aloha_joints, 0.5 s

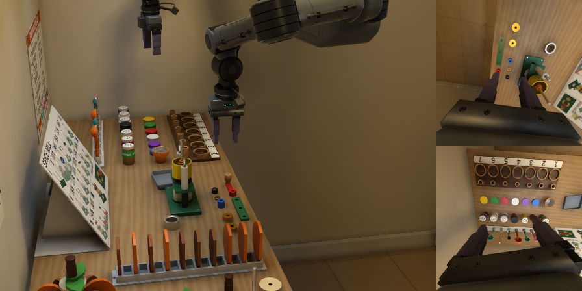R joints -14 120 -13 110 -54 18 117, 361 -534 344, 0 0 -100, 0 100 0, 94. L joints 90 22 -112 117 -71 -10 80, 354 80 227, 1 0 -100, 97 -24 1, 45. Torso joints 679. Base. Camera 1014 1463 868, -38 -83 -40, -91 41 1
[1.577, 0.382, -1.951, 2.040, -1.232, -0.168, 1.391, 0.48, -0.236, 2.097, -0.218, 1.928, -0.946, 0.320, 2.037, 1.00, 0.679, 0.000, 0.000, 0.000]

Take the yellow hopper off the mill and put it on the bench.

[1.668, 0.161, -1.954, 1.676, -1.199, 0.053, 1.269, 0.77, -0.230, 2.099, -0.221, 1.929, -0.949, 0.323, 2.037, 1.00, 0.677, 0.000, 0.000, 0.000]
